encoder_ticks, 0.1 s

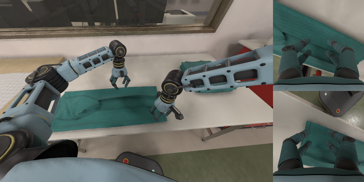R joints 134 12 -133 117 -53 50 120, 364 -42 73, -3 1 -100, -69 73 3, 40, tips 19 -28 131, 19 28 131, -19 28 131, -19 -28 131. L joints 77 45 -72 92 -95 105 -1, 488 224 88, -13 3 -99, 67 -73 -11, 40, tips 19 28 131, 19 -28 131, -19 -28 131, -19 28 131. Torso joints 565. Base. Head 15 50. Camera 128 21 510, 62 17 -77, 26 -97 0
3570,2186,540,3374,1442,2616,3411,40,19,-28,131,19,28,131,-19,28,131,-19,-28,131,2930,2555,1225,3091,968,3246,2034,40,19,28,131,19,-28,131,-19,-28,131,-19,28,131,565,0,0,2048,2219,2617

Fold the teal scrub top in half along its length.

3577,2172,519,3367,1450,2597,3482,40,19,-28,131,19,28,131,-19,28,131,-19,-28,131,2944,2422,1203,2989,924,3211,1975,40,19,28,131,19,-28,131,-19,-28,131,-19,28,131,565,0,0,2048,2218,2617
